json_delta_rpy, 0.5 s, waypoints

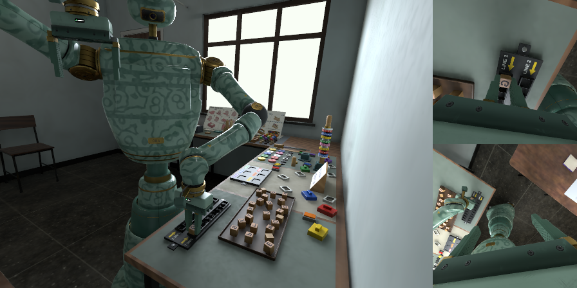R 385 -147 469, 0 0 -100, 0 -100 0, 110. L 421 102 32, 0 1 -100, -72 -70 0, 21. Base. Camera 965 6 437, -93 27 -24, 27 96 4

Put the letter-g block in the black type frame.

{"right": {"position": {"x": 0.3, "y": 0.1, "z": -0.1}}, "left": {"position": {"x": 0.4, "y": 0.0, "z": -0.5}, "rotation": {"roll": 0.0, "pitch": 0.1, "yaw": 0.0}, "grip": 0.32}, "base": {"forward": 0.0, "left": -0.1, "turn_left": 0.0}}
